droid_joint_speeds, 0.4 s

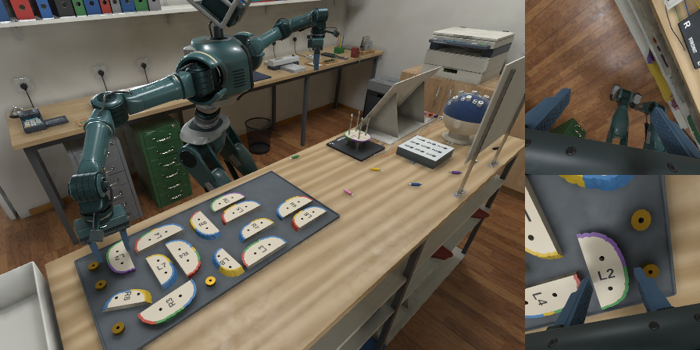R joints 95 122 -108 64 -87 76 -21, 34 -762 45, -2 -1 -100, -60 -80 2, 58. L joints 122 72 -98 114 -71 106 -125, 368 331 284, 0 0 -100, 19 -98 0, 110. Torso joints 367. Base. Camera 584 -1153 642, -26 79 -56, 95 31 -2

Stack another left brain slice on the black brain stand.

[-0.01, 0.02, 0.01, 0.04, 0.00, -0.01, 0.01, 0.48, 0.00, 0.00, 0.00, 0.00, 0.00, 0.00, 0.00, 0.00, 0.000, 0.000, 0.000, 0.000]
